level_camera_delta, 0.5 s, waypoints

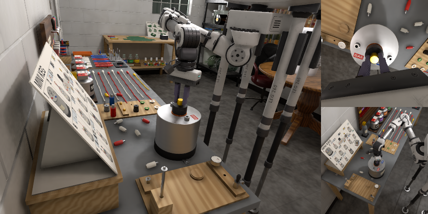R 98 306 704, 0 100 0, -85 0 52, 23. Base. Camera 518, 3 43 90, 100 -7 0

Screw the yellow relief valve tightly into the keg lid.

R501501500500628500491 B500500500
